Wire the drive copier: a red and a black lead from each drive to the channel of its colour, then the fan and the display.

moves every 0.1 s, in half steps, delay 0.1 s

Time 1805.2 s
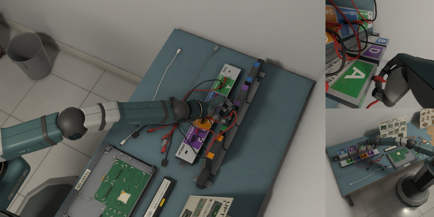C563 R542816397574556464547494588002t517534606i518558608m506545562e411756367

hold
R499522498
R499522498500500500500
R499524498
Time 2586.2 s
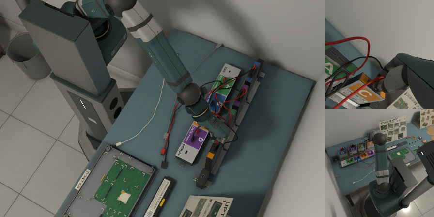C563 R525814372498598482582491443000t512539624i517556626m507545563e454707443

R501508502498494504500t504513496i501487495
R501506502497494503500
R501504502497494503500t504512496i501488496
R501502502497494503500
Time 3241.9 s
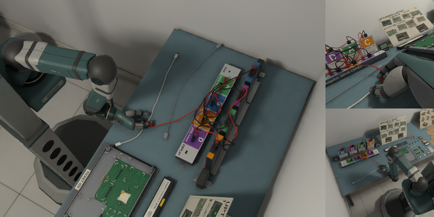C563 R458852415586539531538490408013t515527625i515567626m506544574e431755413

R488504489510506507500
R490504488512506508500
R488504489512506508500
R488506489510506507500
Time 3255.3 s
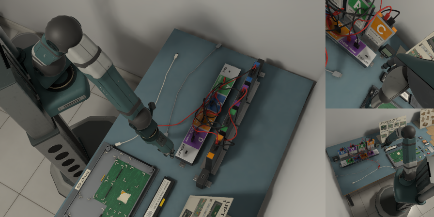C563 R472826371473595513582530450071t515488623i515605624m506544574e418696405

hold
hold
hold
R500494500e500494500
R500480500e500480500
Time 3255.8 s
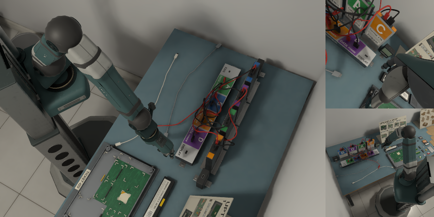C563 R472825371473595513581530450071t515488623i515605624m506544574e418696405

R500462500e500464500
R500450500e497454501
R500446500e495452502
R500452500e497456503
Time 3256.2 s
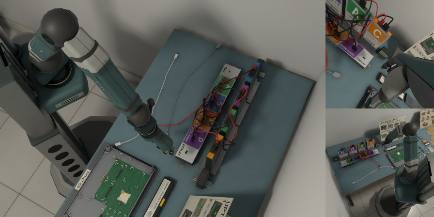C563 R472816371473595513581530450071t515488623i515605624m506544574e418686406

R500458500e500458500
R500460500e501458498
R500460500e501458498
R500466500e505462498
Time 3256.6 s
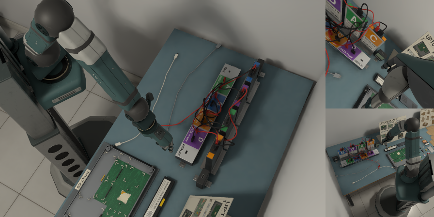C563 R472807371473595513581530450071t515488623i515605624m506544574e418677406

R500480500e506474494
hold
hold
hold
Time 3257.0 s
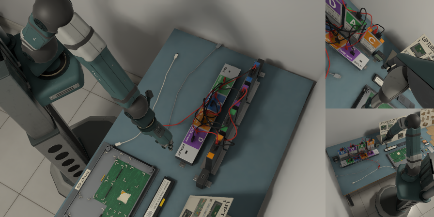C563 R472804371473595513581530450071t515488623i515605624m506544574e419674405

hold
hold
B500500504
B500500514
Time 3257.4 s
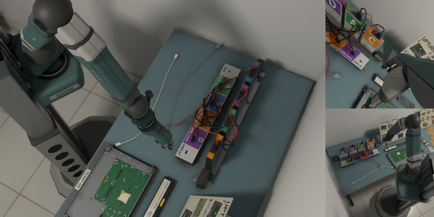C563 R472804371473595513582530451071t515488623i515605624m506544574e418674406

B500500528
B500500541
B500500553
R501500503 B500500563
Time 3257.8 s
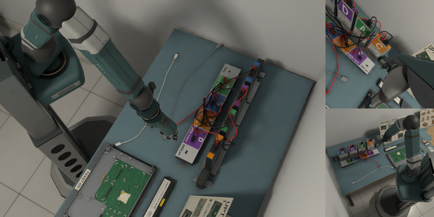C563 R478804383472595510587530460071t515488623i515605624m506544574e420674412

B500500570
B500500574
B500500576
B500500575
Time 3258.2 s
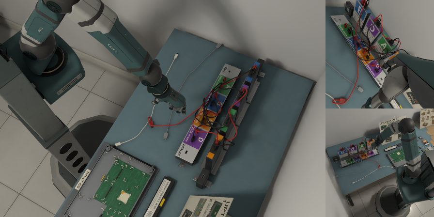C563 R484804409470595504593530480071t515488623i515605624m506544574e422674424

B500500572
B500500566
B500500558
B500500547
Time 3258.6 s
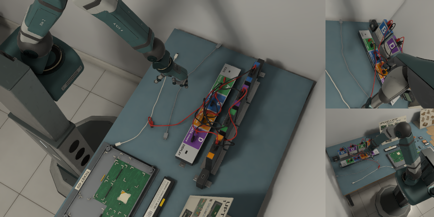C563 R486804432470595498595530498071t515488623i515605624m506544574e422674435

R500498500 B500500535
B500500522
R500500497
hold
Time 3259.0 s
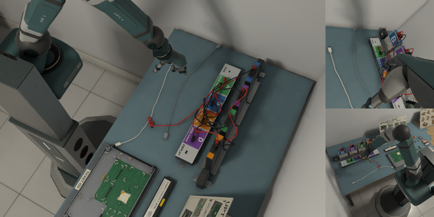C563 R485804441470595495595530505071t515488623i515605624m506544574e421674439

hold
hold
R499506498499500498500t500502501i500499501
R496538481497496492500t500516501i500489502
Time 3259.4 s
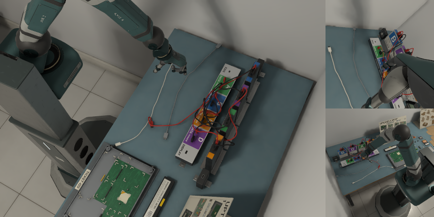C563 R485805440471596495595529505071t515488623i515605624m506544574e421674439

R493572463493492488500i500489502
R486586453491492484500t500512501i500488501
R479586451490492483500t501506500
R467584452487490482500i500498498
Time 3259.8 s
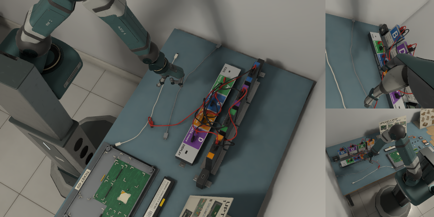C563 R483821431481598488598520509047t515504627i515590627m506544574e431682434

R460582452487490482500i500496491
R452578451484490482500t500503495i500492486
R446570453481490481500t500509488i501490483
R439560458481492481500t500511483i501490488
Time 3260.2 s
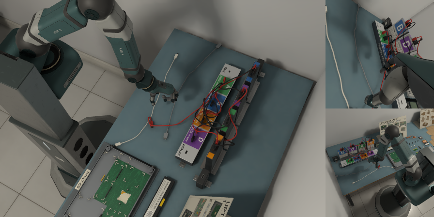C563 R473838421495597476599509515039t516508621i515581613m506544574e442696427

R439548460481494484500t500510486i501490495
R445534469482494486500t501510492i501490499
R453522477485496489500t501510497i501495500
R472512486491498494500t502510499i501494500
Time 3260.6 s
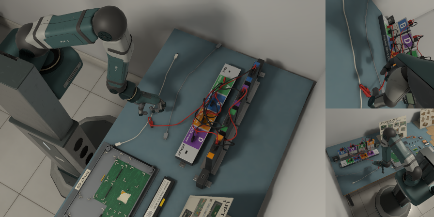C563 R462846414506593465598500519020t517521607i517569608m506544574e448708420

Rt500499499i501498499
Rt499498499i500496498m500500498
Rt500499500i500498500m500499500
Rt500503500
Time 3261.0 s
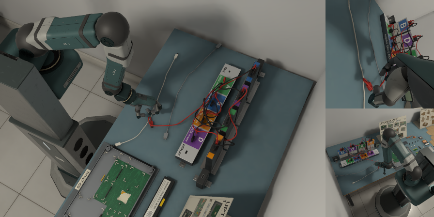C563 R461846414507593463598500519017t516523606i517566607m506544573e448710419

Rm500500501
R500500500t500503500
R502512493500502500500t500503499i500497498m500500499
R506538481500506500500t500501500i500498499m500500501
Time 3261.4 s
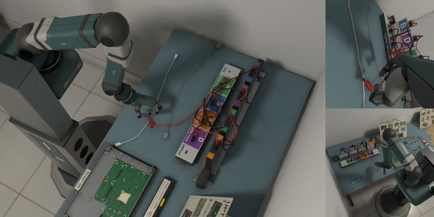C563 R461847413507593463598500518012t517527606i517565608m506544574e448711418

R511554475500506500500t501502500i500501500
R508550477499504498500m500500501
R502534486
R500516493
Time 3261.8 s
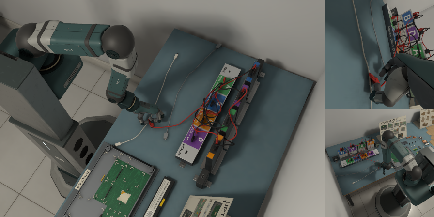C563 R462857409506592462599500515011t518529606i518566608m506543575e451721414

R499504498500500500500
hold
R500500500t500504500i501495500
hold
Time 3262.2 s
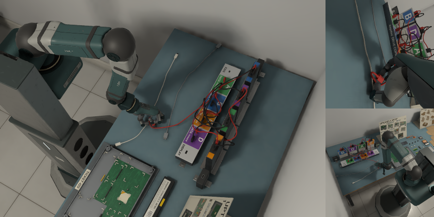C563 R462857408506592462599500515010t518529606i518565608m506543575e451722414

Rt500504500i499500500
Ri499502500
Rt500502500
Rt500499500i500499500
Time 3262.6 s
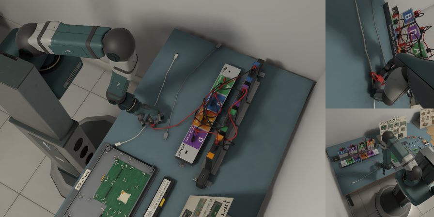C563 R462857408506592462599500515006t518533606i517565608m506543575e451722414

Rt500500499i501496498m500500499
Rt500504498i501492497m500500497
hold
Rt500502499i500497499m500500497
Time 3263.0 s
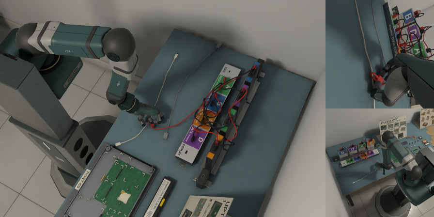C563 R462857408506592462599500515004t518533606i518562607m506543572e451722414

Rm500500497
hold
Rt500503499i500497499
hold
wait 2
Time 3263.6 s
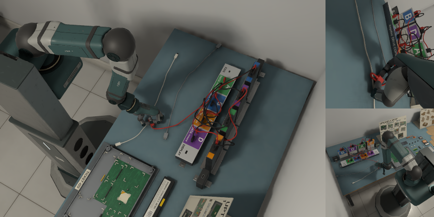C563 R462857408506592462599500515004t518533606i518562607m507543569e451722414

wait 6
R500484500
R502466499500498503500
R502458499499494508500
R502462499497490517500
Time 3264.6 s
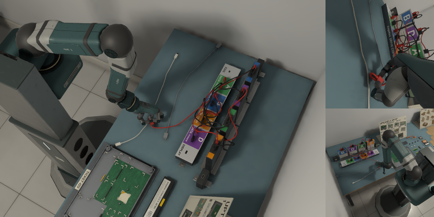C563 R463852408504592462599502517004t518533606i518561607m507543569e449714415

R503478498495484524500
R505492496496480528500
R505498496495478531500
R503498498497478530500
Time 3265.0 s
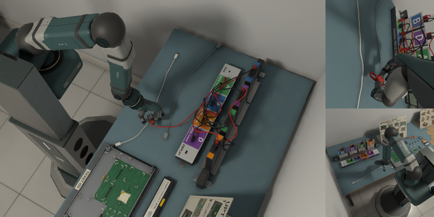C563 R463849407492590458593522529004t518533606i518561607m507543569e445705417

R502498499498478528500
R502498499498478528500
R500498497498476528500
R502500496500476527500
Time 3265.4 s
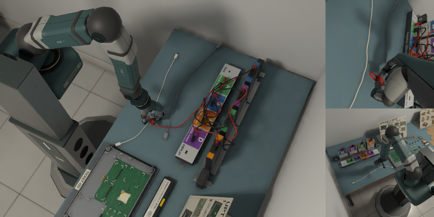C563 R463849407481587454580541544004t518533606i518561607m507543569e444702418

R503500498501476529500
R503500498503476528500
R503498498504476526500
R503498498504476526500
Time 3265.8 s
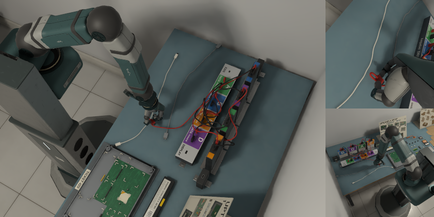C563 R463848406472583451561555558004t518533606i518561607m507543569e444703418

R502500499506476525500
R502500499506474525500
R500500497509474526500
R502500496509476526500
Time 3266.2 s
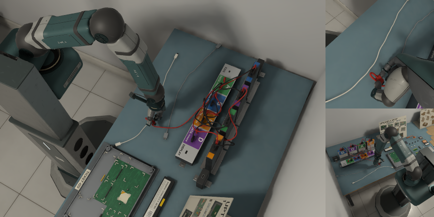C563 R463848405466579449537561570004t518533606i518561607m507543569e446706418

R503500498511476525500
R502500499511476525500
R502500499512474523500
R500500497514476522500
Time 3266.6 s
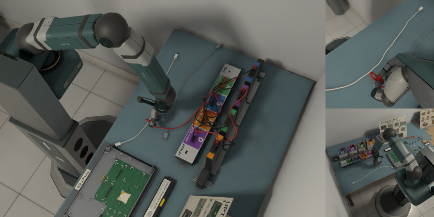C563 R463848405461577449513560579004t518533606i518561607m507543569e448711418

R502500496514476522500
R503500498515476524500
R502500499517476523500
R502500499518476521500
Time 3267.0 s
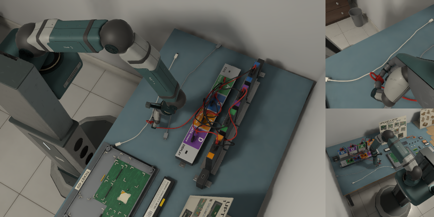C563 R463848404458576450488550586004t518533606i518561607m507543569e451718417

R502500499518478521500
R502502499520478520500
R502502499521478519500
R502502499521478519500
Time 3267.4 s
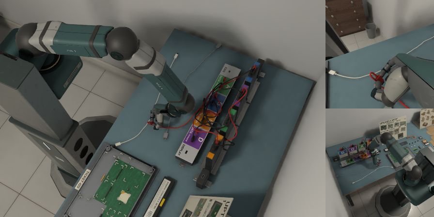C563 R463848404455576454467534588004t518533606i518561607m507543569e453726416

R502502499523478518500
R502504499525480517500
R500504497525480517500
R498506497526482516500
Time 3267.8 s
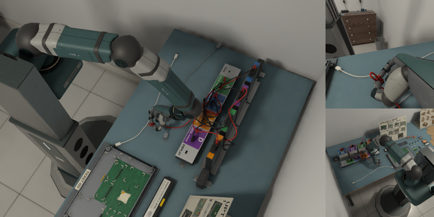C563 R464849403451578461450512586004t518533606i518561607m507543569e454736416

R488516494521486509500
R483524490514492502500
R487516492507498500500
hold
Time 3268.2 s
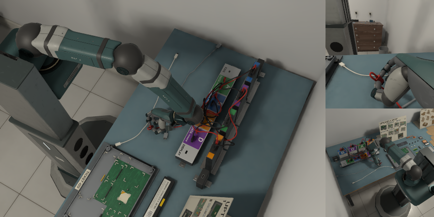C563 R461852402451580467444500583004t518533606i518561607m507543569e454741413

hold
R500500503
R500502500500498497500
R505504486507496490500
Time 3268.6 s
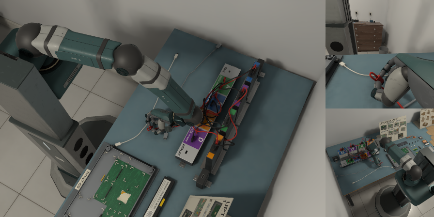C563 R461853402452581467444501583004t518533606i518561607m507543569e454741413

R507508472513492483500
R504512465514490482500
R500516466513492483500
R495518476508494487500
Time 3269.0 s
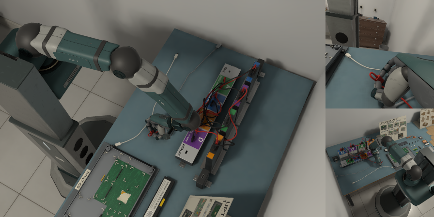C563 R462855395464589472439500579004t518533606i518561607m507543569e452739408

R492518489504498492500
R493512498
hold
Rt500504498i500497499
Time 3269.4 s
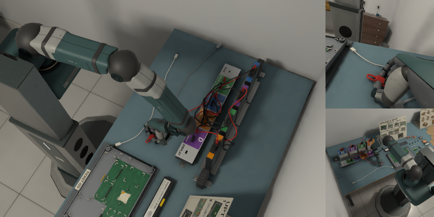C563 R461858394467591474439501579004t518533606i518561607m507543569e451739407

R500500500i500496499m500501498
Rm500500498
Rt500501500i500499500m500500499
Rt499494501i499506501m500500502
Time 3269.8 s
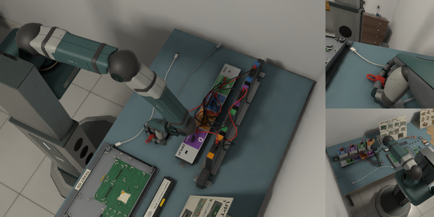C563 R461858394467591474439501579003t518533606i518560607m507544567e451739407

Rt499491501i498511501m500500506
Rt499489502i498511501m500500506
Ri499507500
Rt500496500
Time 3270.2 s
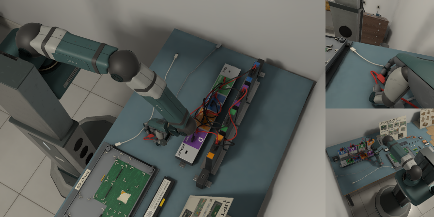C563 R461858394467591474439501579019t517523607i517571608m507543573e451739407

Rt500498499
hold
Ri500499500
hold
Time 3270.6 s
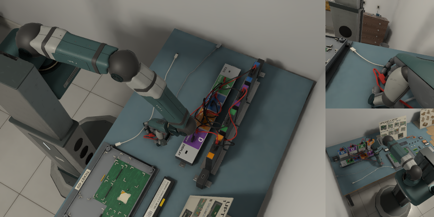C563 R461858394467591474439501579021t517522606i517572608m507543574e451739407

Rt500501500
hold
hold
R501490502t500499500i500501500
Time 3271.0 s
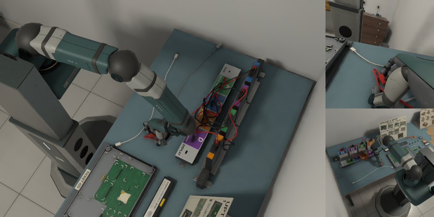C563 R461858394467591474439501579020t517522606i517571608m507543574e451739407

R501480502500500503500t499495500i499506500
R501476502t498487509i498512508
R503476500
R503474500i500508507
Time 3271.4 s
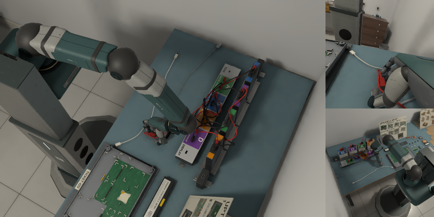C563 R462853394466590474439500579035t516513613i515582614m507543574e451736407

R501476502i500503502
R501486502t499499501i500501501
Rt500499500
Rt501500500
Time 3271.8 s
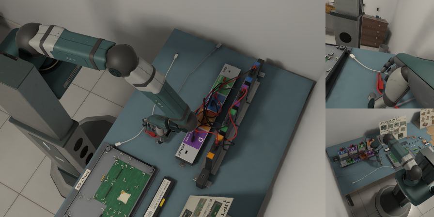C563 R462850394466590473439500579040t515509616i515585616m507543574e451733408

R500498500t501500500
R500498500
hold
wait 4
R500476500t501510491i502488491
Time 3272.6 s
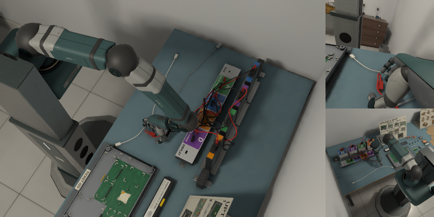C563 R462850394466590473439500579039t516509616i515584617m507543574e451733408

R502452499t501512491
R502440499i502490493
R498446501t501507497i501493498
R498466501t500503499
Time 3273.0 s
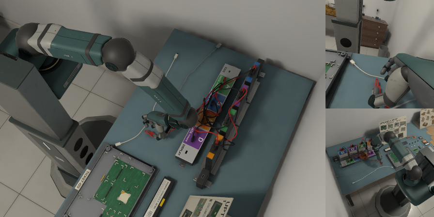C563 R462839394466590473438500579021t517521607i517572608m507543574e449723408

hold
hold
Rt501503500
R500500500498502501500
